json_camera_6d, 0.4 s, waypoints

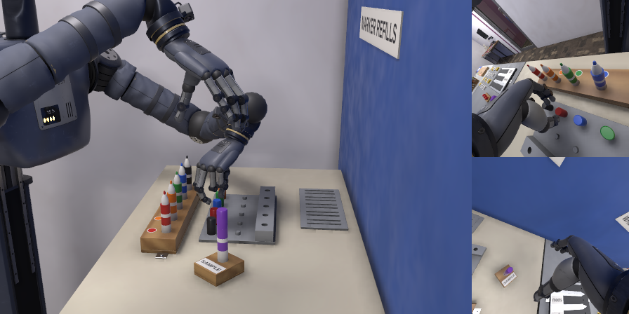R -43 -65 840, 1 95 31, 92 12 -38, 96, tips 15 -12 123, 21 106 124, 4 106 125, -13 107 122, -28 104 102. L -52 89 1158, 0 95 31, 75 -20 63, 29, tips 15 -25 124, 24 -68 125, 6 -69 125, -10 -40 66, -21 -39 60. Base. Camera 517, -1 -95 -31
{"right": {"position": [-0.043, -0.065, 0.840], "rotation": [0.395, -0.282, 0.874, 0.919, 0.116, -0.377], "gripper": 0.096, "thumb": [0.015, -0.012, 0.123], "index": [0.021, 0.106, 0.124], "middle": [0.004, 0.106, 0.125], "ring": [-0.013, 0.107, 0.122], "little": [-0.028, 0.104, 0.102]}, "left": {"position": [-0.052, 0.089, 1.158], "rotation": [-0.662, -0.230, 0.714, 0.750, -0.203, 0.630], "gripper": 0.029, "thumb": [0.015, -0.025, 0.124], "index": [0.024, -0.068, 0.125], "middle": [0.006, -0.069, 0.125], "ring": [-0.010, -0.040, 0.066], "little": [-0.021, -0.039, 0.060]}, "base": [0.000, 0.000, 0.000]}

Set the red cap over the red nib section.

{"right": {"position": [-0.043, -0.066, 0.840], "rotation": [0.394, -0.282, 0.874, 0.919, 0.116, -0.377], "gripper": 0.096, "thumb": [0.015, -0.012, 0.123], "index": [0.021, 0.106, 0.124], "middle": [0.004, 0.106, 0.125], "ring": [-0.013, 0.107, 0.122], "little": [-0.028, 0.104, 0.102]}, "left": {"position": [-0.052, 0.111, 1.163], "rotation": [-0.655, -0.229, 0.720, 0.755, -0.203, 0.623], "gripper": 0.028, "thumb": [0.015, -0.025, 0.124], "index": [0.024, -0.069, 0.125], "middle": [0.006, -0.069, 0.125], "ring": [-0.010, -0.040, 0.066], "little": [-0.021, -0.039, 0.060]}, "base": [0.000, 0.000, 0.000]}
